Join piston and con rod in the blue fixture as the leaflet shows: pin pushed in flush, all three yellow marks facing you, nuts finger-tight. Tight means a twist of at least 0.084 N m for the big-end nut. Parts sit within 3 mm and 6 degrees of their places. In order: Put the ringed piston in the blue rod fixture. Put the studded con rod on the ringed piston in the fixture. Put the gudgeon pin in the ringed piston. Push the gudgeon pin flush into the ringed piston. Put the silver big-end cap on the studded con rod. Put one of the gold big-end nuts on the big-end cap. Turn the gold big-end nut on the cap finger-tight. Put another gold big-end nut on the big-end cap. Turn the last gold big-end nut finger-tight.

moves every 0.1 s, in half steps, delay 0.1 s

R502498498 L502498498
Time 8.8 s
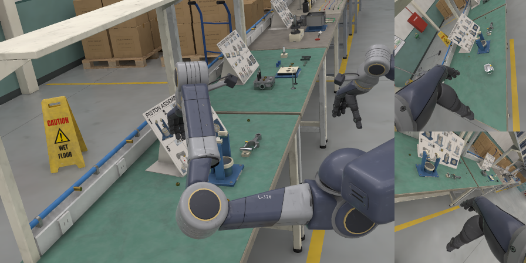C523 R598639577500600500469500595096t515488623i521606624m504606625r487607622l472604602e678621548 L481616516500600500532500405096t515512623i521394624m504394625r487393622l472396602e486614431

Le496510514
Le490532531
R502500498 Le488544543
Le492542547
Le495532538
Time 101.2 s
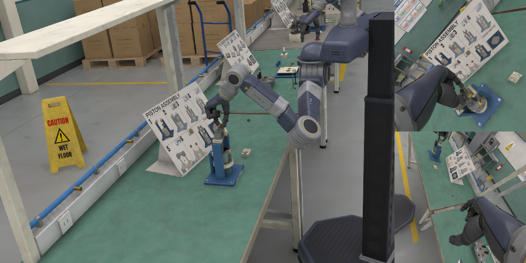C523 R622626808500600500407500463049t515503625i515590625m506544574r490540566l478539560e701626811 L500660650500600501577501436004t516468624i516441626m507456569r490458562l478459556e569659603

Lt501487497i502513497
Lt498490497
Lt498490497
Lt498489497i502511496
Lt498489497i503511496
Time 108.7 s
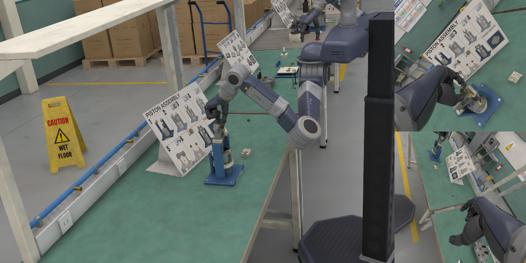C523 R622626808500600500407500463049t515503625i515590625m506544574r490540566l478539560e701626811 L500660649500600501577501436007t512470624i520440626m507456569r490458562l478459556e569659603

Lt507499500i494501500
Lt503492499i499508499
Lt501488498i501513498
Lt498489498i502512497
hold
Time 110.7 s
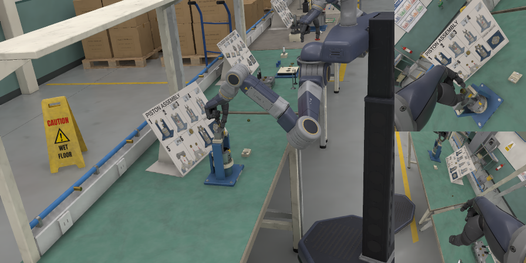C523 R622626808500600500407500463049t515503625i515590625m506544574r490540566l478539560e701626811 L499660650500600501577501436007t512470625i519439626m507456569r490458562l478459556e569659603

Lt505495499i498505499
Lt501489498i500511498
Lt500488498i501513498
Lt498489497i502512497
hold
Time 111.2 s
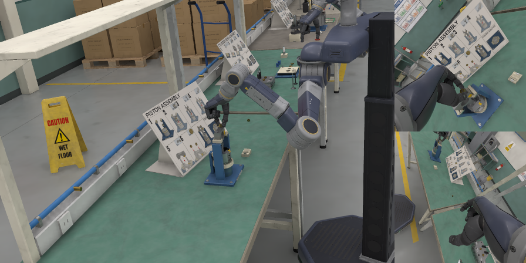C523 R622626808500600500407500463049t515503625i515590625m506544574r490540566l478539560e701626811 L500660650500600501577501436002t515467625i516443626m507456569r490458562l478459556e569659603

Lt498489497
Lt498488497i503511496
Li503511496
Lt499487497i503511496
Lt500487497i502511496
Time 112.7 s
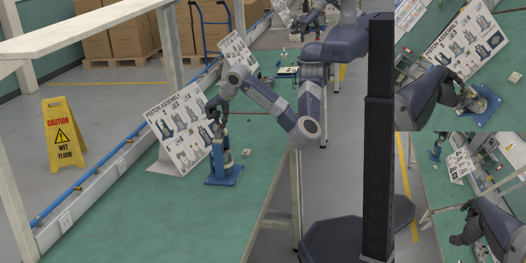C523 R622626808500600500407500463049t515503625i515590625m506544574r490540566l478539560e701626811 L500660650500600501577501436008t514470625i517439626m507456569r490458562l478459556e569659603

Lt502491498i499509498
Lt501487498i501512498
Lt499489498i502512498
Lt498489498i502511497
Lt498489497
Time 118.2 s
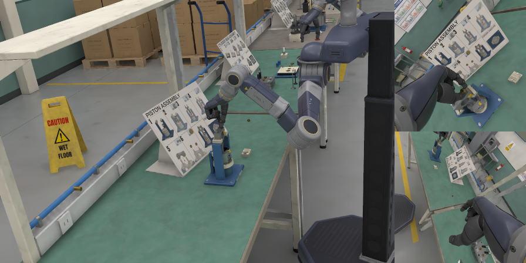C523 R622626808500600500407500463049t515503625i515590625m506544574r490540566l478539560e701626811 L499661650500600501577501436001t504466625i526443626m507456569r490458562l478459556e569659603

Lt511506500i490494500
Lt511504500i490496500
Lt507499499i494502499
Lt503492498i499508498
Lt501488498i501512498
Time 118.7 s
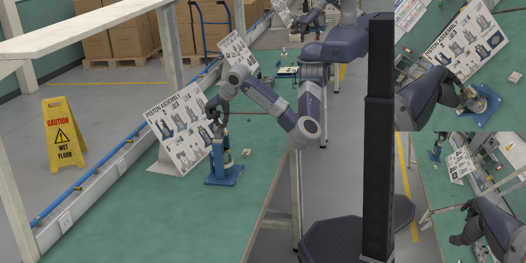C523 R622626808500600500407500463049t515503625i515590625m506544574r490540566l478539560e701626811 L499660650500600501577501436003t516467624i516442625m507456569r490458562l478459556e569659603

Lt498489498i502512498
Li502511497
Lt498490497
Lt499489497i503511496
Lt498488497i503511496
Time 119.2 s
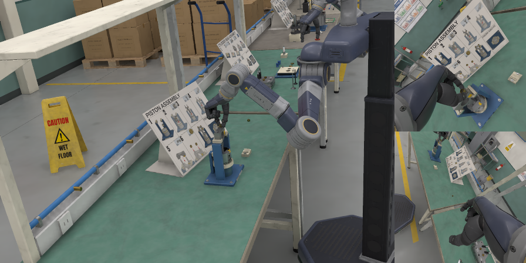C523 R622626808500600500407500463049t515503625i515590625m506544574r490540566l478539560e701626811 L500660650500600501577501436002t513467625i518444626m507456569r490458562l478459556e569659603

Li503511496
Lt499487497i502511496
Lt501487498i502511497
Lt502487498i501511497
Lt497497500i502502500
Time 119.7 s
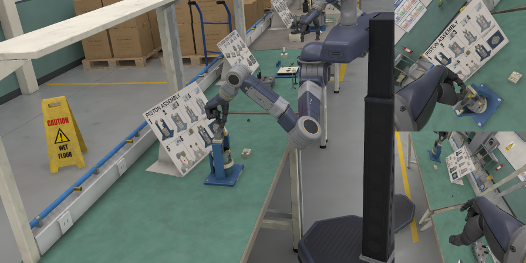C523 R622626808500600500407500463049t515503625i515590625m506544574r490540566l478539560e701626811 L500660649500600501577501436000t508464625i524446626m507456569r490458562l478459556e569659603

Lt495499500i503500500
Lt495501499i504498499
Lt498502499i502497499
Lt504505500i498494500
Lt509506500i492494500
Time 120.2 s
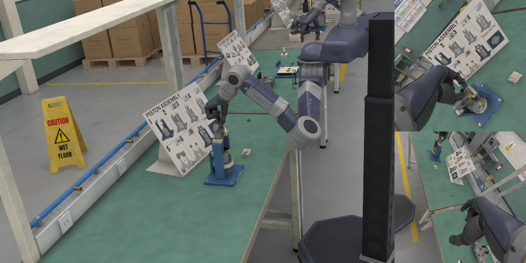C523 R622626808500600500407500463049t515503625i515590625m506544574r490540566l478539560e701626811 L499661650500600501577501436003t506467625i525442626m507456569r490458562l478459556e569659603

Lt512505500i489495500
Lt509501500i492499500
Lt505495499i497505499
Lt502490498i501511498
Lt501488497i502513497
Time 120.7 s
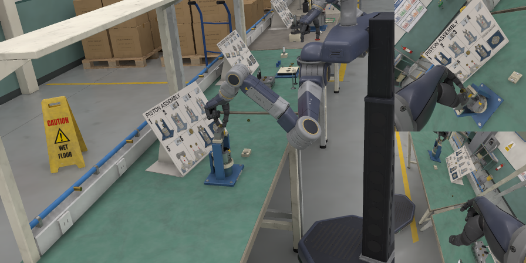C523 R622626808500600500407500463049t515503625i515590625m506544574r490540566l478539560e701626811 L499660650500600501577501436003t516467624i516442625m507456569r490458562l478459556e569659603

Lt498490498
Lt497490498i502511497
Lt497489497
Li503511496
Lt499488497i504511496
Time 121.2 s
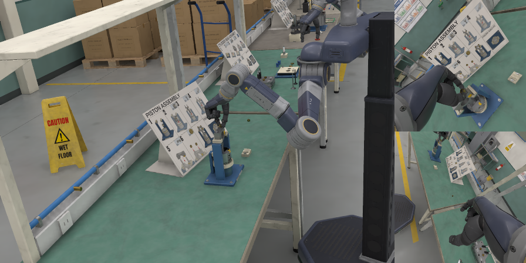C523 R622626808500600500407500463049t515503625i515590625m506544574r490540566l478539560e701626811 L500660650500600501577501436001t512466625i518444626m507456569r490458562l478459556e569659603

Lt499487497i503512496
Li502512497
Lt501487498
hold
Lt497498500i503501500
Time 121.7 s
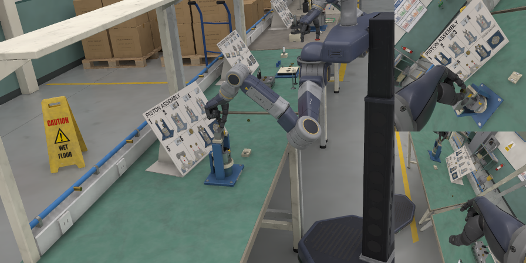C523 R622626808500600500407500463049t515503625i515590625m506544574r490540566l478539560e701626811 L500660650500600501577501436000t508464625i523447626m507456569r490458562l478459556e569659603

Lt495500499i505498499
Lt496501499
Lt501504500i500495500
Lt507506500i494493500
Lt511506500i489494500
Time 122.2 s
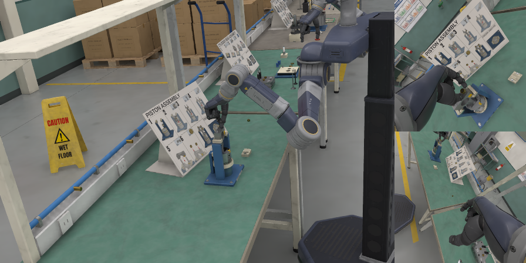C523 R622626808500600500407500463049t515503625i515590625m506544574r490540566l478539560e701626811 L499661650500600501577501436005t508468625i523441626m507456569r490458562l478459556e569659603

Lt510503500i491498500
Lt506498500i495503500
Lt503491499i500509499
Lt501487497i501512497
Lt498489497i502512497
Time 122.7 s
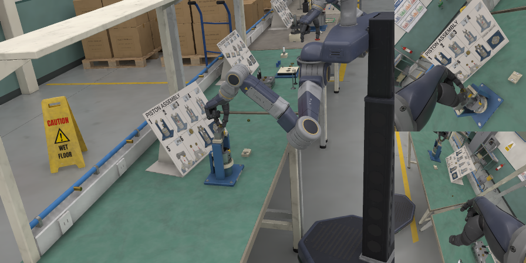C523 R622626808500600500407500463049t515503625i515590625m506544574r490540566l478539560e701626811 L499660650500600501577501436002t516466624i516442626m507456569r490458562l478459556e569659603

hold
hold
Lt499489497i503511496
Lt499488497i503511496
Lt499487497i503512496
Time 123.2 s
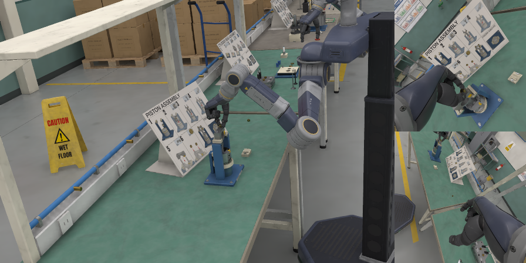C523 R622626808500600500407500463049t515503625i515590625m506544574r490540566l478539560e701626811 L500660650500600501577501436001t512466624i519444626m507456569r490458562l478459556e569659603

Lt500487498
Lt501487498i501512497
Lt502487498
Lt497497500i502502500
Lt496500499i504499499
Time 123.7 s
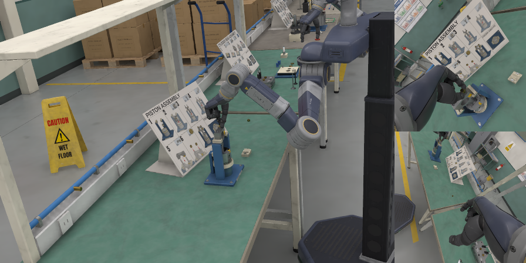C523 R622626808500600500407500463049t515503625i515590625m506544574r490540566l478539560e701626811 L500660650500600501577501436000t507464625i523446626m507456569r490458562l478459556e569659603

Lt496501499i505498499
Lt499503499i502496499
L502500498t504505500i496494500
Lt510506500i491494500
Lt511505500i489496500
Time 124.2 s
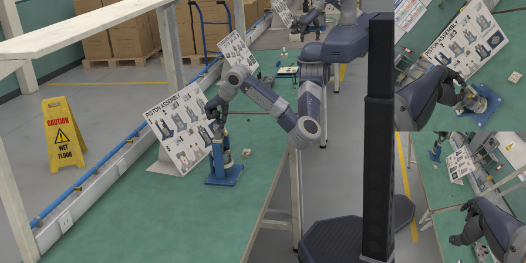C523 R622626808500600500407500463049t515503625i515590625m506544574r490540566l478539560e701626811 L499661650500600501577501436005t508468624i522440625m507456569r490458562l478459556e569659603

Lt508500500i493500500
Lt504494499i498506499
Lt501488498i501512498
Lt501488498i502512498
Lt498490498i502512497
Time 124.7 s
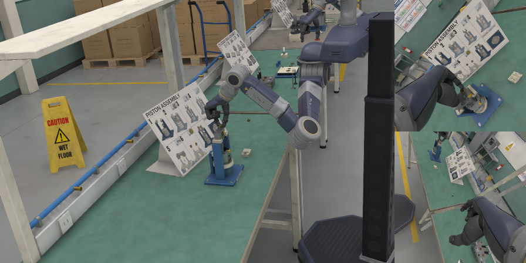C523 R622626808500600500407500463049t515503625i515590625m506544574r490540566l478539560e701626811 L499661649500600501577501436002t516466625i516443626m507456569r490458562l478459556e569659603

Lt498490497
Lt498489497i503512496
Lt498489497
Lt498488497i503512496
Lt499487497i502512496
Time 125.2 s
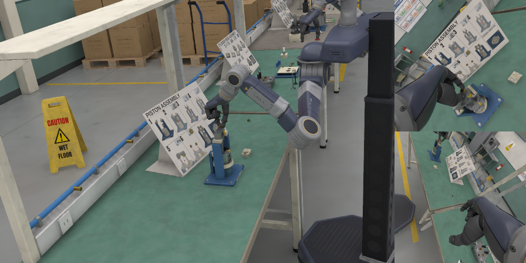C523 R622626808500600500407500463049t515503625i515590625m506544574r490540566l478539560e701626811 L500661650500600501577501436001t511466624i520444626m507456569r490458562l478459556e569659603

Li502512496
Lt501487498
hold
Lt496499500i503500500
Lt495501500i505498500
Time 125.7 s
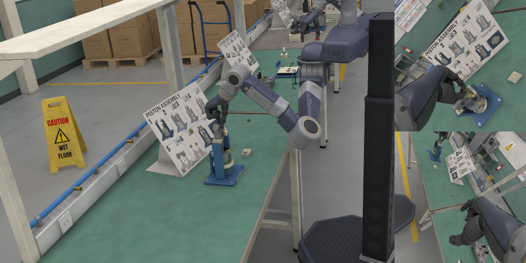C523 R622626808500600500407500463049t515503625i515590625m506544574r490540566l478539560e701626811 L500661649500600501577501436000t505463625i524446626m507456569r490458562l478459556e569659603

Lt497502500i504497500
Lt503505500i499495500
Lt508506500i492494500
Lt511506500i489495500
Lt509502499i492499500
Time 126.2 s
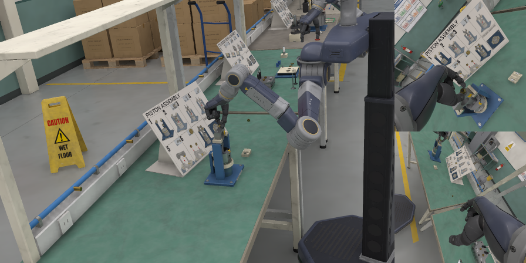C523 R622626808500600500407500463049t515503625i515590625m506544574r490540566l478539560e701626811 L499661649500600501577501436007t511469625i519439626m507456569r490458562l478459556e569659603

Lt506497499i497504499
Lt502490498i500510498
Lt501488498i501512498
Lt498489498i502512497
hold
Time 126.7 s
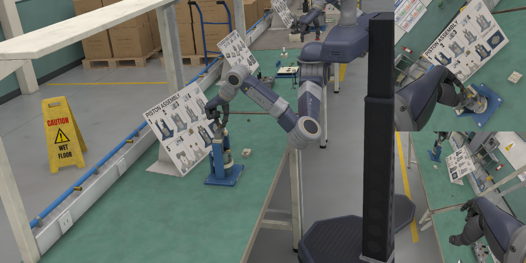C523 R622626808500600500407500463049t515503625i515590625m506544574r490540566l478539560e701626811 L499660650500600501577501436002t516466625i516443626m507456569r490458562l478459556e569659603

Lt498489497
Lt499489497i503511496
Lt499488497i503511496
Lt499487497i503512496
hold
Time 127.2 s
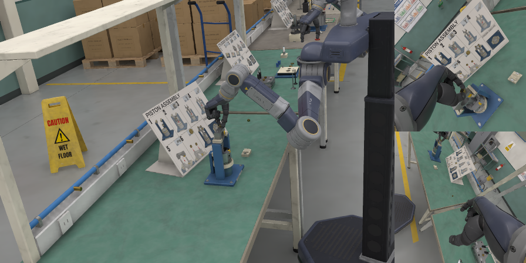C523 R622626808500600500407500463049t515503625i515590625m506544574r490540566l478539560e701626811 L500661650500600501577501436000t510465625i521445626m507456569r490458562l478459556e569659603

Lt501487498i501512497
hold
Lt497498500i503501500
Lt495500499i504499499
Lt496501499i504498499
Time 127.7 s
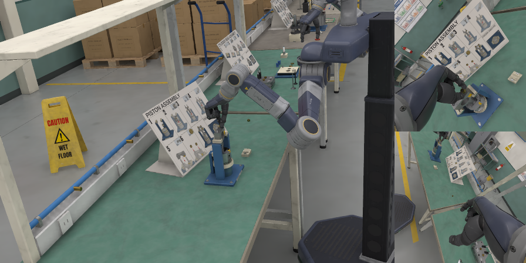C523 R622626808500600500407500463049t515503625i515590625m506544574r490540566l478539560e701626811 L499661649500600501577501436000t504464625i526446626m507456569r490458562l478459556e569659603

Lt499503500i500496500
Lt506506500i495494500
Lt510506500i490494500
Lt511505500i490496500
Lt507499500i494501500
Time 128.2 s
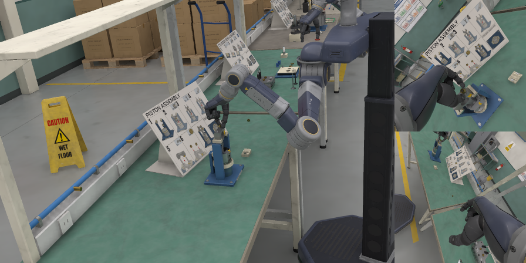C523 R622626808500600500407500463049t515503625i515590625m506544574r490540566l478539560e701626811 L500661649500600501577501436008t514471625i516439626m507456569r490458562l478459556e569659603

Lt504493499i499508499
Lt501487498i501512498
Lt498489497i502512497
hold
Lt498490497i502511496
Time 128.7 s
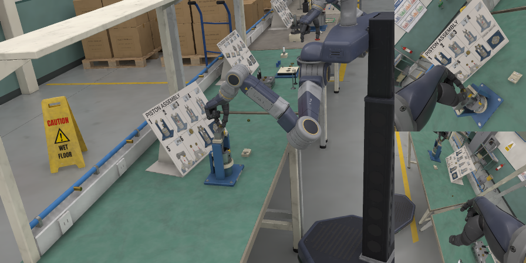C523 R622626808500600500407500463049t515503625i515590625m506544574r490540566l478539560e701626811 L500661650500600501577501436002t514466624i516443626m507456569r490458562l478459556e569659603

Lt499489497i503511496
Lt498488497i503511496
Li503511496
Lt499487498i503512497
Lt500487498
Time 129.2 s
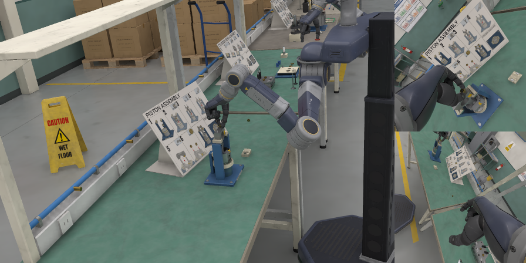C523 R622626808500600500407500463049t515503625i515590625m506544574r490540566l478539560e701626811 L500661650500600501577501436000t509465625i522445626m507456569r490458562l478459556e569659603

hold
Lt498497499i502502499
Lt496500499i503500499
Lt495501500i504498500
Lt498502500i502497500
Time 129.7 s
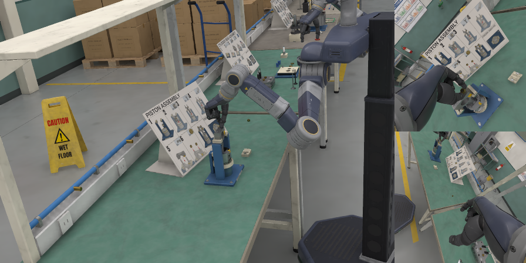C523 R622626808500600500407500463049t515503625i515590625m506544574r490540566l478539560e701626811 L499661649500600501577501436000t504464624i526446626m507456569r490458562l478459556e569659603

Lt503505500i497495500
Lt510506500i492494500
Lt512505500i490495500
Lt509501500i493499500
Lt504495499i497505499
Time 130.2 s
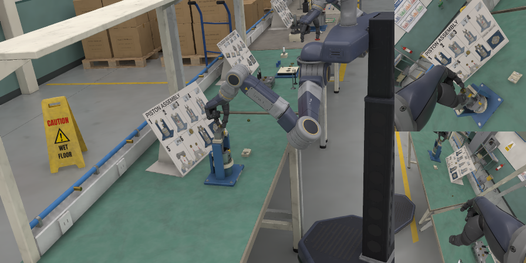C523 R622626808500600500407500463049t515503625i515590625m506544574r490540566l478539560e701626811 L499661649500600501577501436008t515470625i517439626m507456569r490458562l478459556e569659603

Lt501489498i500511498
Lt501488497i502513497
Lt498490498
Lt498490497
Lt498489497i502511496
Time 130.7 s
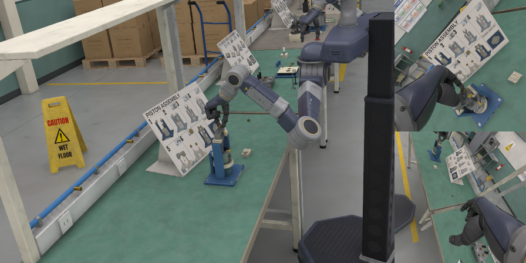C523 R622626808500600500407500463049t515503625i515590625m506544574r490540566l478539560e701626811 L500661650500600501577501436002t514466624i517443626m507456569r490458562l478459556e569659603

Lt499488497i503511496
Lt499488497
Lt499487497i503512496
Lt500487498
Lt501487498i501512497
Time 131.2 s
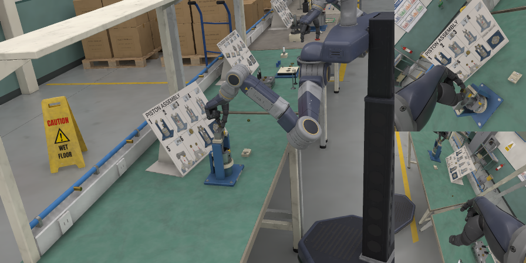C523 R622626808500600500407500463049t515503625i515590625m506544574r490540566l478539560e701626811 L500661649500600501577501436000t509464625i522445626m507456569r490458562l478459556e569659603

hold
Lt497499500i502501500
Lt495501500i504498500
Lt496502500i503497500
Lt501504500i500495500
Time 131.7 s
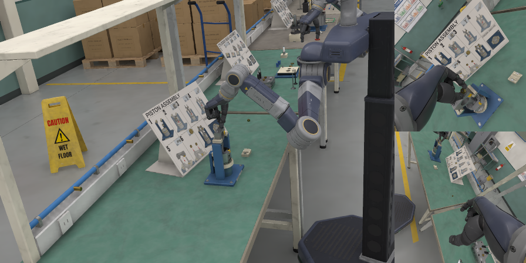C523 R622626808500600500407500463049t515503625i515590625m506544574r490540566l478539560e701626811 L499661650500600501577501436000t503465625i527445626m507456569r490458562l478459556e569659603

Lt507506500i494494500
Lt511506500i489494500
Lt511503499i491498499
Lt506498499i495503499
Lt503491498i500509498
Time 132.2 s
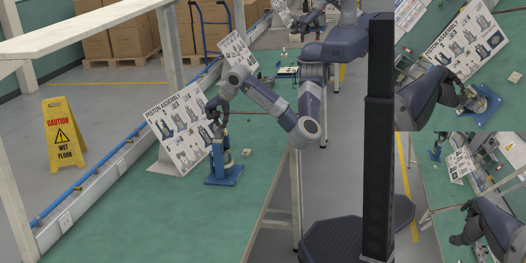C523 R622626808500600500407500463049t515503625i515590625m506544574r490540566l478539560e701626811 L499661649500600501577501436006t516469624i516440625m507456569r490458562l478459556e569659603

Lt501488498i502512498
Lt498489498i502512498
Li502511497
hold
Lt498489497i502511496
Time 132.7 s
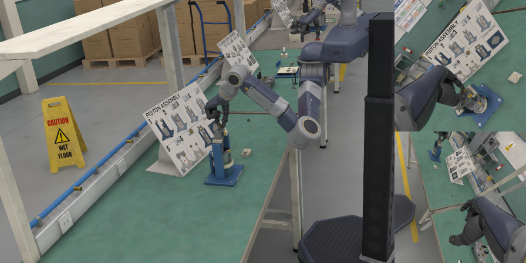C523 R622626808500600500407500463049t515503625i515590625m506544574r490540566l478539560e701626811 L500660650500600501577501436002t514467625i517444626m507456569r490458562l478459556e569659603

Lt499488497i503511496
Lt499487497i503511496
Li502511496
Lt501487497i501511496
Lt502487498i500512497
